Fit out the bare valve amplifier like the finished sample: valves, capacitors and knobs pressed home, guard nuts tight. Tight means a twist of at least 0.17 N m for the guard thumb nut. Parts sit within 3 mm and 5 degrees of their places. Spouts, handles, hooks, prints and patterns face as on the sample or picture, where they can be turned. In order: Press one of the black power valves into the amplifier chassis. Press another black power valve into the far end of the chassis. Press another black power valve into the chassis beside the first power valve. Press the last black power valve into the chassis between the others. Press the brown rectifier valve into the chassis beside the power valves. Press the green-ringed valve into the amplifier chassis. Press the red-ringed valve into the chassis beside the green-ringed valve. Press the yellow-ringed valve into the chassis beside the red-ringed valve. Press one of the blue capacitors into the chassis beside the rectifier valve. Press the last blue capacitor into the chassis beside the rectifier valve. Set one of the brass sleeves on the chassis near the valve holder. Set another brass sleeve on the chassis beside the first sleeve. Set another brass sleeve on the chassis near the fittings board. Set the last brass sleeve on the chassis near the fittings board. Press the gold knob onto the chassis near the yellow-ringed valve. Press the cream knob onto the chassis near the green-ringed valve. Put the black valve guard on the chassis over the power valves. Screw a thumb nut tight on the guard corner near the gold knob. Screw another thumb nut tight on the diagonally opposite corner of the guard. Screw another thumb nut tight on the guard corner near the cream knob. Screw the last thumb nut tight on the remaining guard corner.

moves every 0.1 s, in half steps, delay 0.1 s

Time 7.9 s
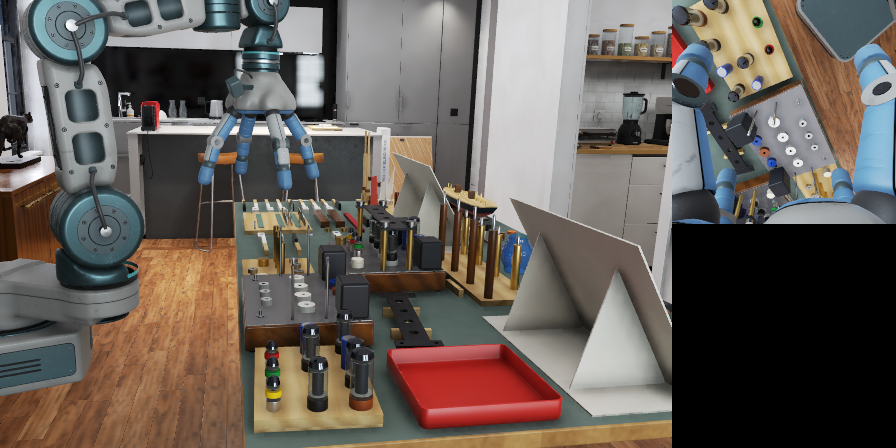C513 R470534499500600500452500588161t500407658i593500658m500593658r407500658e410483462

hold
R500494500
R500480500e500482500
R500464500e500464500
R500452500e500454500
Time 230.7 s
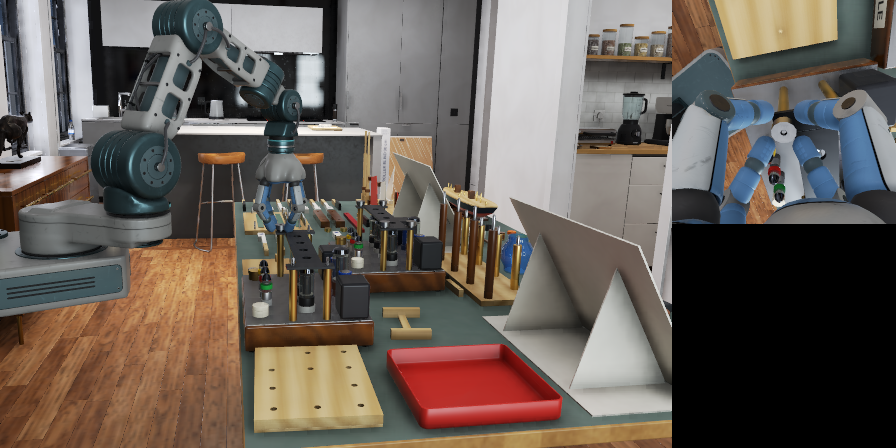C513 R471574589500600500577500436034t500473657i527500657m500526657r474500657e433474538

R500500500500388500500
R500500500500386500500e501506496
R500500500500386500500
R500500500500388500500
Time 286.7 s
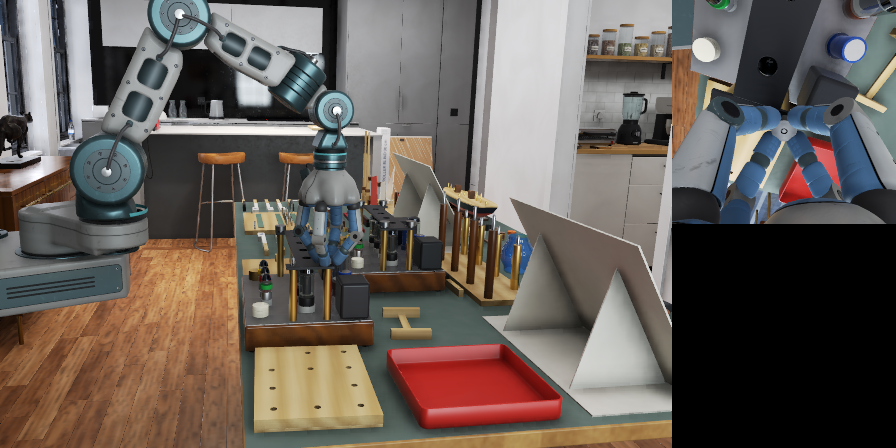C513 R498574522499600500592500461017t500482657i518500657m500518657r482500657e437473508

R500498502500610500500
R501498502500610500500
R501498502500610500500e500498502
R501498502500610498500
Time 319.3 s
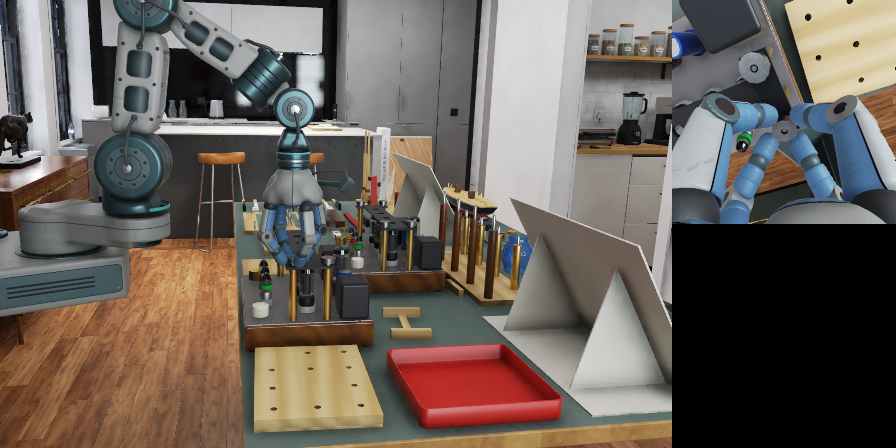C513 R482574520500600500415500447026t500477656i522500658m500522657r478500657e423467513

Ri503500500m500504501
R500498500500492500500r499500500
R500498500500456500500
R500498500500416500500
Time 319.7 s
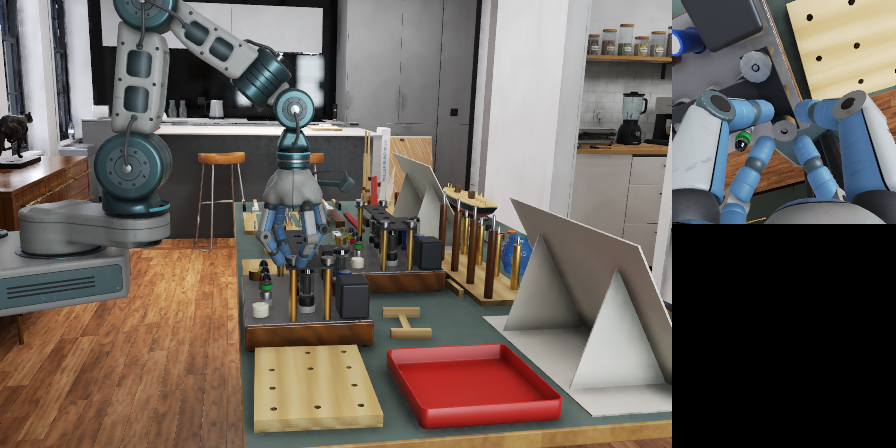C513 R482574520500600500418500442034t500473657i527500657m500526658r473500657e423467513

R500498500500394500500
R500500500500390500500e501502480
R500500500500392500500
R500500498500392500500
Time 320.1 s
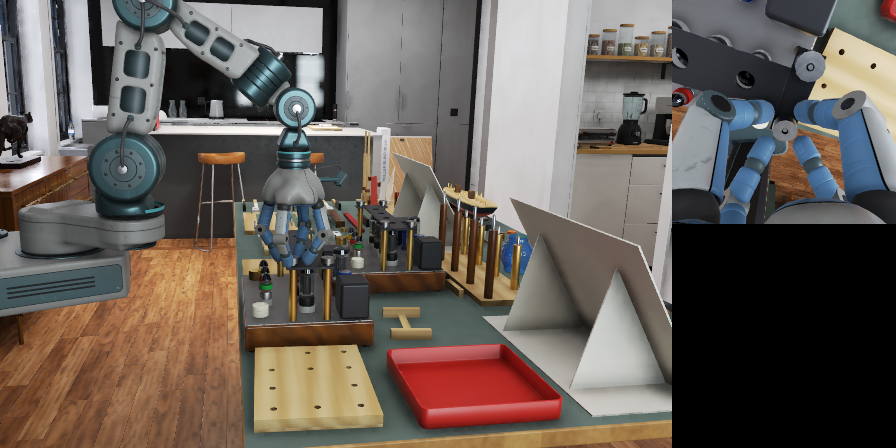C513 R482574520500600500480500402034t500473657i527500657m500526658r473500657e423467510

R500500500500392500500
R500500500500392500500
R500500500500392500500
R500500500500390500500
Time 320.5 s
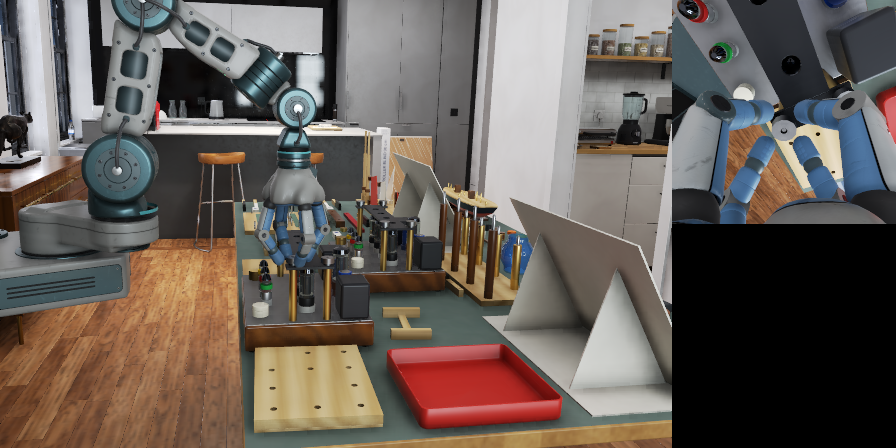C513 R482573520500600500556500417034t500473657i527500657m500526658r473500657e424468508

R500500500500390500500
R500500500500392500500
R500500500500392500500
R500500500500392500500e501504486
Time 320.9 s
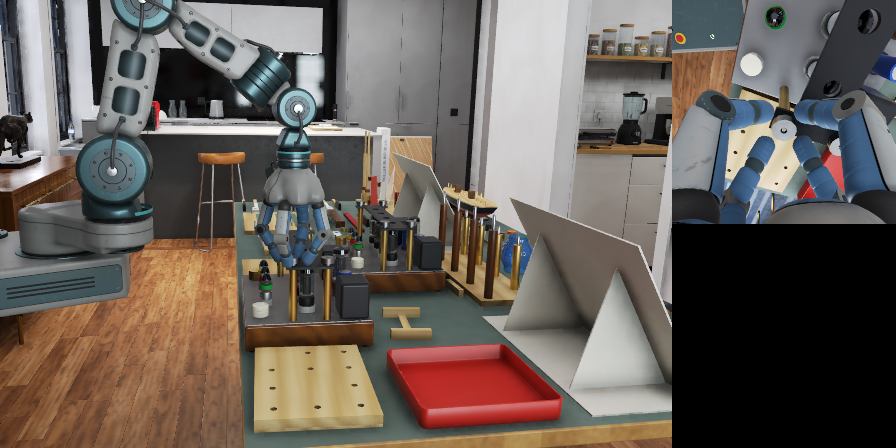C513 R482574520500600500598500483034t500473657i527500657m500526658r473500657e424468506

R500500500500392500500
R500498500500392500500
R500500502500390500500
R500500500500390500500
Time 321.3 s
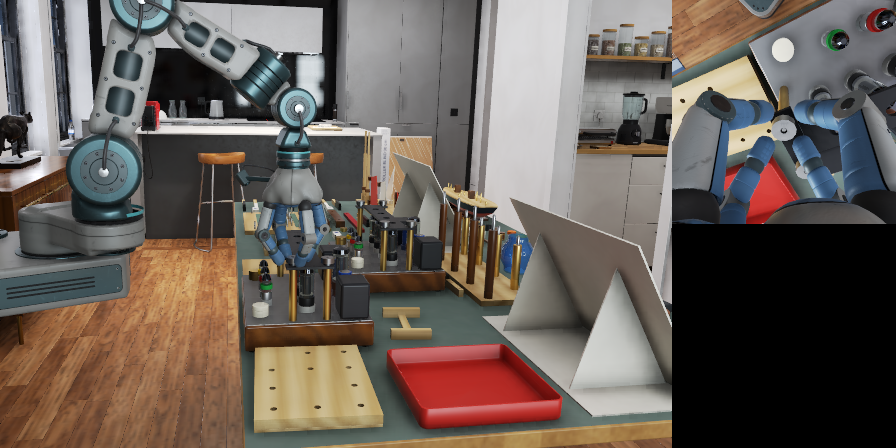C513 R482573520500600500581500558034t500473657i527500657m500526658r473500657e424469504

R500500500500392500500
R500500500500392500500
R500500502500390500500
R500500500500392500500
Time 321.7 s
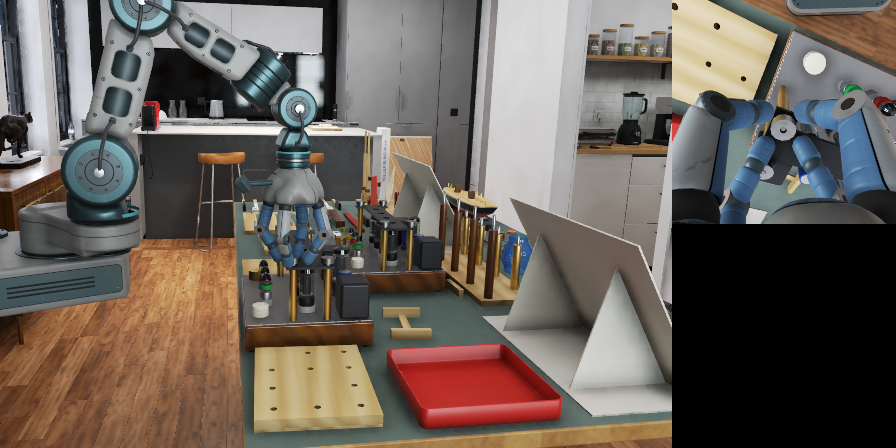C513 R482574520500600500514500599034t500473657i527500657m500526658r473500657e424469503

R500500500500392500500
R500500500500392500500
R500498500500390498500
R500500500500390498500
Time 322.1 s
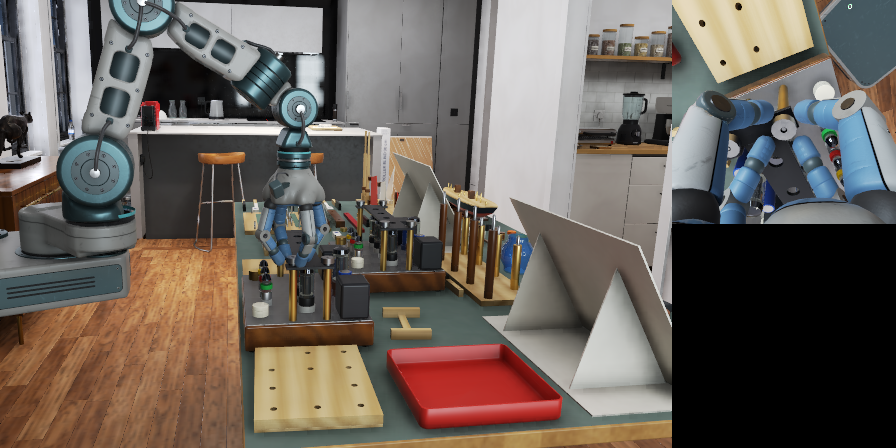C513 R482574520500600500439499579034t500473657i527500657m500526658r473500657e424470502

R500502500498392500500
R500502500498400500500
R500500500500436500500
hold
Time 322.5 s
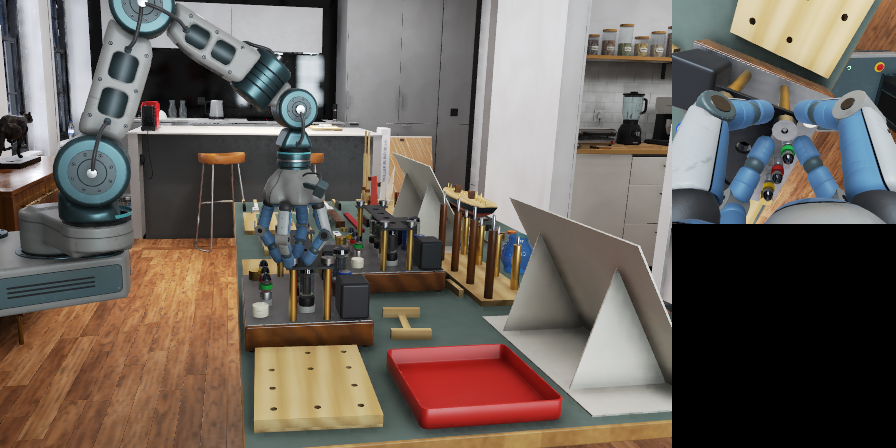C513 R482574520500600500402500518034t500473657i527500657m500526658r473500657e424470502

R500500500500496500500
hold
hold
Rt500505500i495500500m500495500r504500500
hold
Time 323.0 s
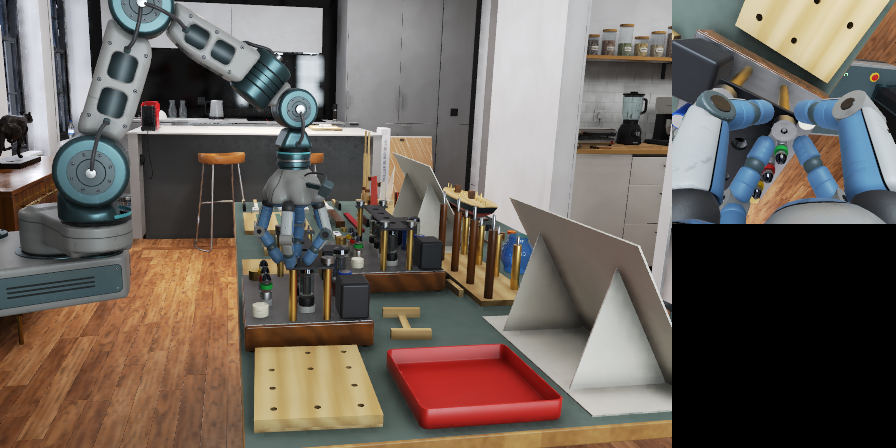C513 R482574520500600500401500513034t500473657i527500657m500526658r473500657e424470501

Rt500505500i495500500m500495500r504500500
Rt500505500i495500500m500495500r504500500
Rt500505500i495500500m500495500r504500500
Rt500501500i495500500m500495500r504500500
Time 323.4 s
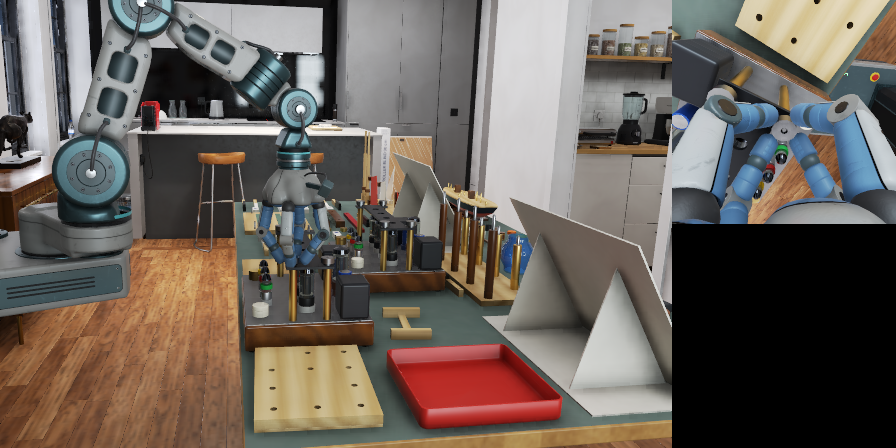C513 R482574520500600500401500513023t500480658i521500657m500521658r478500657e424470501

Ri500500499m500500499r504500500
Rt500503499i497500499m500497499r501500500
Rt500512495i484500492m500484492r513500493
Rt500518490i474500485m500474485r523500486
Rt500518491i474500485m500473485r524500486
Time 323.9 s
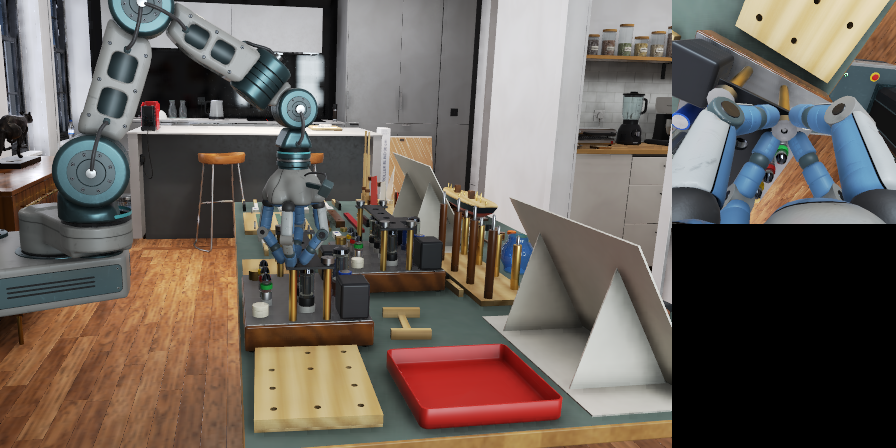C513 R482574520500600500401500513019t500481658i519500658m500519658r481500657e424470501

Rt500517491m500474485r523500487
hold
hold
R500500500500544500500e497504495
R500500500500588500500
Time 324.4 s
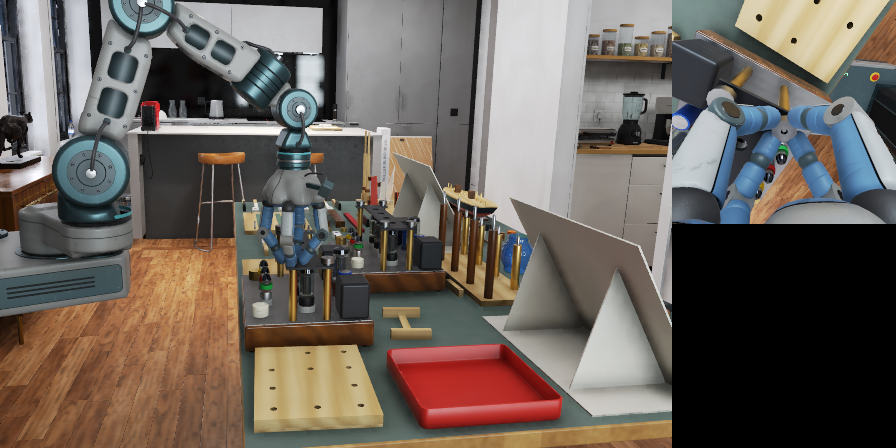C513 R482574520500600500401500513017t500482657i518500657m500518657r482500657e424470501

R500500500500608498500t500518490i473500484m500473483r524500485
R500500502500610500500t500520489i470500482m500470481r527500483
R500498502500610500500t500522487i467500478m500467478r530500480
R500500502500608500500t500523486i466500477m500465477r531500479
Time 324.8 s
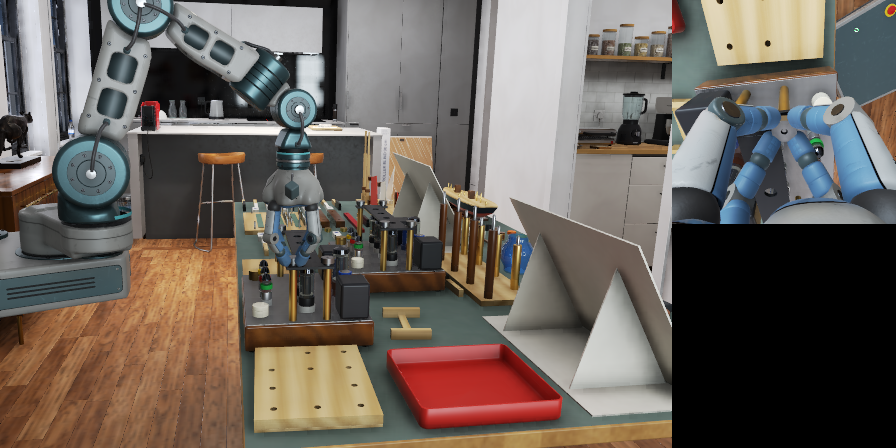C513 R482574520500600500433500575017t500482657i518500657m500518657r482500656e424470502

R500500502500608500500
R500498502500610500500
R500498502500610500500
R500498502500608500500e500500498
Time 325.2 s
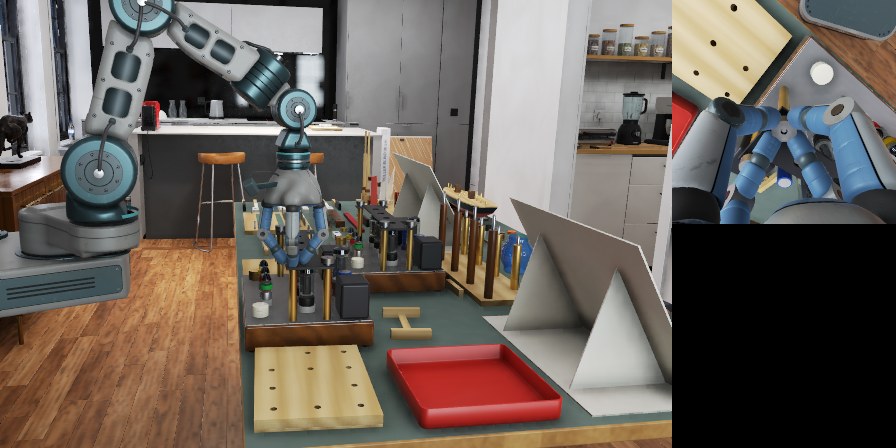C513 R482574520500600500507500600017t500482657i518500657m500518657r482500656e424469503

R500498502500608500500
R500500500502608500500
R500500502500610500500
R500498502500610500500
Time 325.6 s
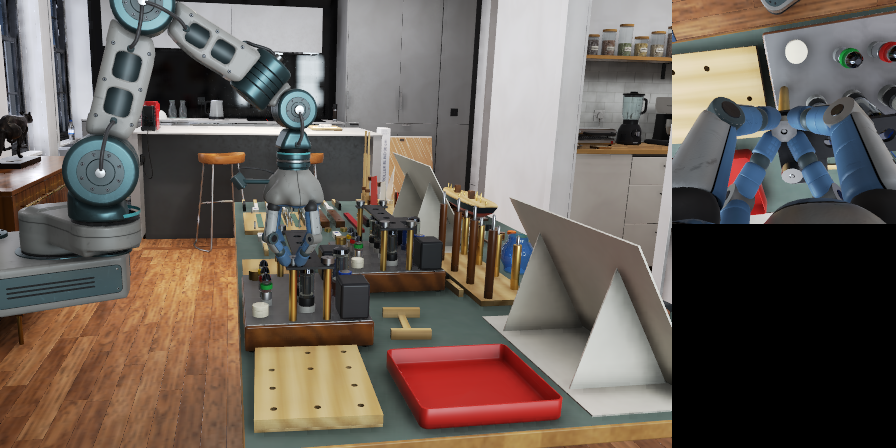C513 R482574520500600500576500565017t500482657i518500657m500518657r482500656e424469503

R500498502500610500500
R500498502500608500500
R500500500500608500500
R500500500500610500500
